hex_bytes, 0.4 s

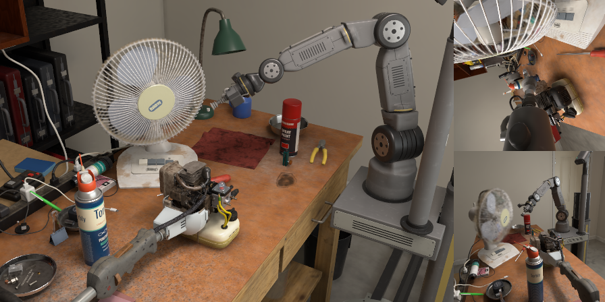R -36 595 1382, -85 50 -16, 44 84 30, 40. Base. Camera 868, 1 47 88, 100 -1 0

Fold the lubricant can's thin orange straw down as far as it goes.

80080080080080080000080DC06805
